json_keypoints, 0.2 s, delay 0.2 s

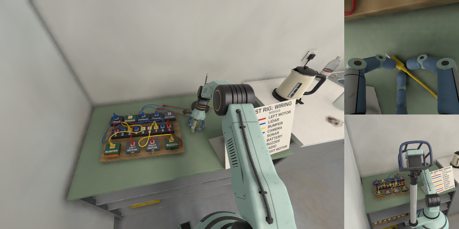R 531 -37 855, -35 26 -90, 72 -54 -44, 22, tips 0 -20 132, 16 9 132, -16 9 132. Base. Camera 48 196 1554, 67 -12 -73, -18 -98 0
{"arm": {"points": [573.1, -68.2, 963.0, 515.8, -25.5, 864.3, 546.0, -47.9, 846.0], "thumb": [0.0, -19.5, 132.0], "index": [16.4, 9.3, 132.2], "middle": [-16.0, 9.0, 132.4]}, "base": [0.0, 0.0, 0.000]}

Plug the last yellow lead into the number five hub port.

{"arm": {"points": [573.0, -68.0, 959.0, 523.4, -31.2, 855.6, 538.2, -42.2, 846.6], "thumb": [0.0, -14.4, 132.0], "index": [9.7, 6.0, 132.3], "middle": [-9.2, 5.6, 132.5]}, "base": [0.0, -0.2, 0.000]}
